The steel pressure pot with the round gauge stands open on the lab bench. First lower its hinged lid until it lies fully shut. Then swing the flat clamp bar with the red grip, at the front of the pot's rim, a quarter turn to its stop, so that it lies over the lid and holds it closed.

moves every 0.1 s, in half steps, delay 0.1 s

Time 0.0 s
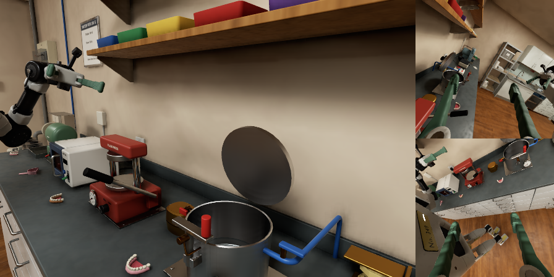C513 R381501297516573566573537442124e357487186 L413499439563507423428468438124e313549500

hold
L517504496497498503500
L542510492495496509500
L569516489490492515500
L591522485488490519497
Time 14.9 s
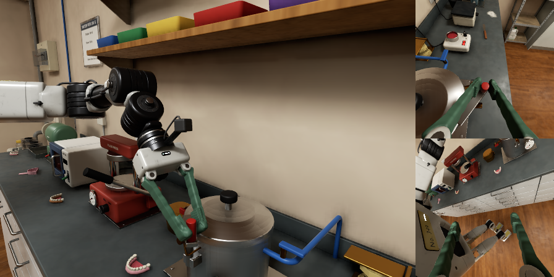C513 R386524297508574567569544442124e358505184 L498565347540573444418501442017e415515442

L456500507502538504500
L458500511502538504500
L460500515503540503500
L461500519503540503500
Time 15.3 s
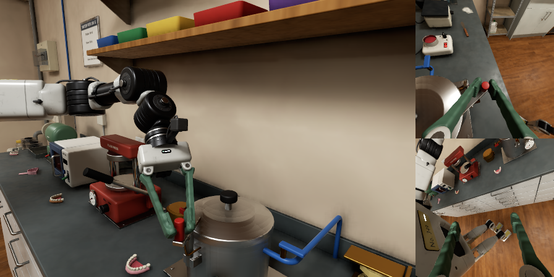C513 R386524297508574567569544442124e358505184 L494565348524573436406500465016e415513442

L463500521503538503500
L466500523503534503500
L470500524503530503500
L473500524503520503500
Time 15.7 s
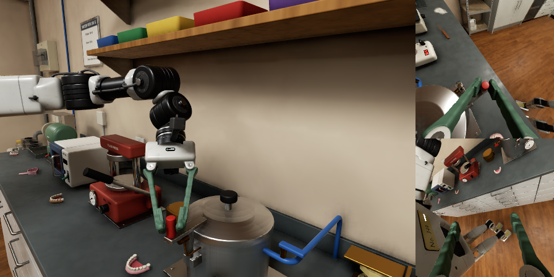C513 R386524297508574567569544442124e358505184 L489565350505572431400501493016e416508436

L476500524503512503500
L476500524
hold
hold
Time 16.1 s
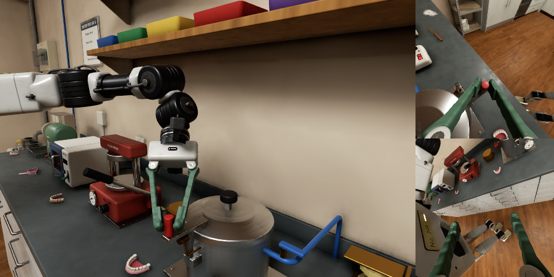C513 R387525296508574567569544442124e358505184 L489565351501572431400501500016e417505432

L484502515504502504510
L492502509504502504514
L493502507
L493502507
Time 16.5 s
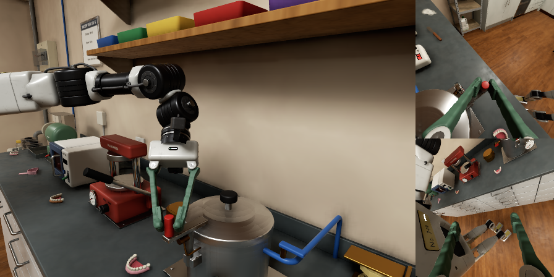C513 R385524297509574567569544442124e358505184 L488565351500573432400500501020e417504429

hold
L500498500501500501540
L498478506500498500540
L492458515500496500540
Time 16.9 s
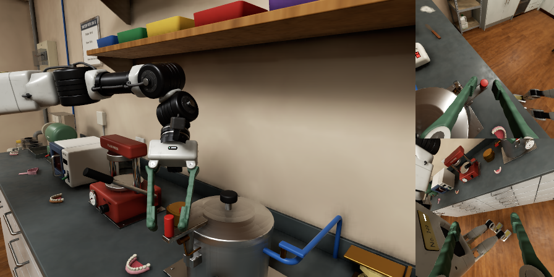C513 R386524297509574567569544442124e358505184 L488563352499574432400500501051e417503430

L484450524499488501540
L478450528499480501540
L475450534500476500540
L470452537500472500540
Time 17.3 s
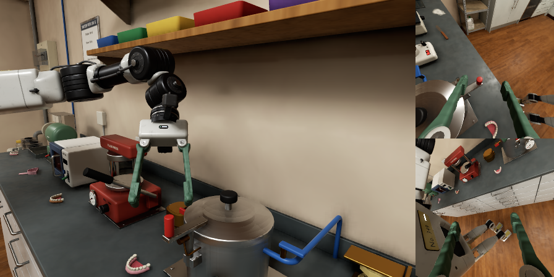C513 R385524297509574567569544442124e358505184 L484554357507573433401499489089e414502441

L463456539500472500528
L462466536500476500500
L469476529499480501500
L484488515499490501500
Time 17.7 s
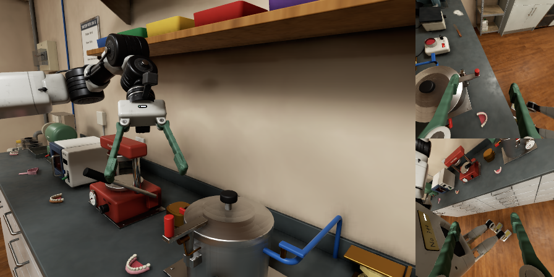C513 R385524297509574567569544442124e358505184 L476544366522573436405500467124e406505463

hold
hold
hold
hold
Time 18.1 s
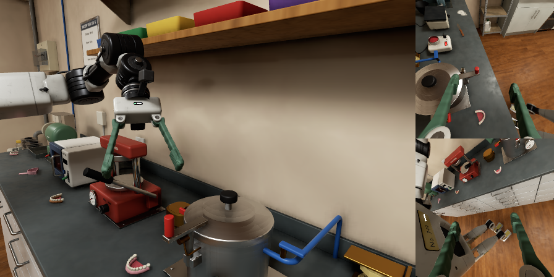C513 R385524297509574567569544442124e358505184 L475544367522573436406500467124e406505464

hold
hold
hold
hold
hold
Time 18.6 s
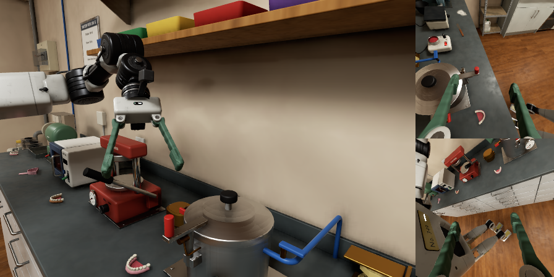C513 R385524297509574567569544442124e358505184 L475544367522573436406499467124e406505464

hold
hold
hold
hold
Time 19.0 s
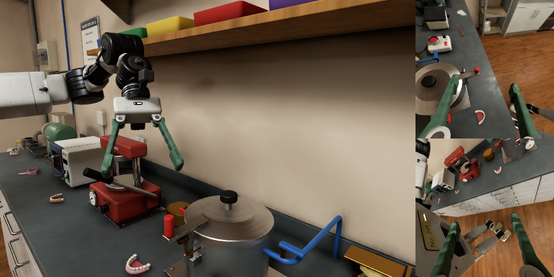C513 R385524297509574567569544442124e358505184 L475544367522573436406500467124e406505464

hold
hold
hold
hold
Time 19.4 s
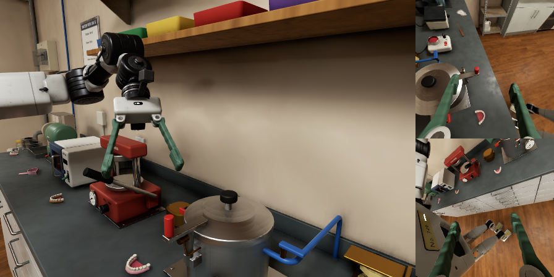C513 R385524297509574567569544442124e358505184 L475544367522573436406500467124e406505464

done
